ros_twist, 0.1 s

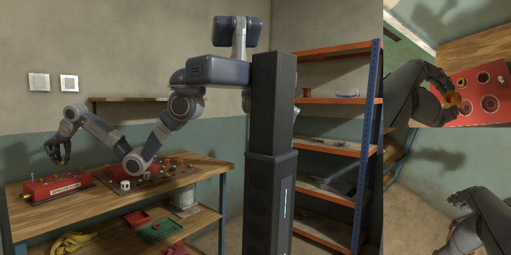R 231 -663 114, 0 0 -100, 100 0 0, 96, tips 15 -12 123, 21 106 124, 4 106 125, -13 107 122, -28 104 102. L 550 496 136, 0 -1 -100, -88 -48 0, 23, tips 15 -26 124, 24 -64 125, 6 -64 126, -10 -42 56, -22 -41 51. Base. Camera -487 698 398, 74 -66 -13, -67 -74 0

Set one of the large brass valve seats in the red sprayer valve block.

right_twist: {linear: {x: 0.000, y: 0.000, z: 0.000}, angular: {x: 0.00, y: 0.00, z: 0.00}}
right_gripper: {position: 0.096}
right_thumb: {thumb_x: 0.000, thumb_y: 0.000, thumb_z: 0.000}
right_index: {index_x: 0.000, index_y: 0.000, index_z: 0.000}
right_middle: {middle_x: 0.000, middle_y: 0.000, middle_z: 0.000}
right_ring: {ring_x: 0.000, ring_y: 0.000, ring_z: 0.000}
right_little: {little_x: 0.000, little_y: 0.000, little_z: 0.000}
left_twist: {linear: {x: -0.048, y: 0.166, z: -0.110}, angular: {x: -0.02, y: 0.02, z: 0.06}}
left_gripper: {position: 0.008}
left_thumb: {thumb_x: 0.000, thumb_y: 0.000, thumb_z: 0.000}
left_index: {index_x: 0.000, index_y: 0.000, index_z: 0.000}
left_middle: {middle_x: 0.000, middle_y: 0.000, middle_z: 0.000}
left_ring: {ring_x: 0.000, ring_y: 0.000, ring_z: 0.000}
left_little: {little_x: 0.000, little_y: 0.000, little_z: 0.000}
cmd_vel: {linear: {x: 0.000, y: 0.000}, angular: {z: 0.00}}
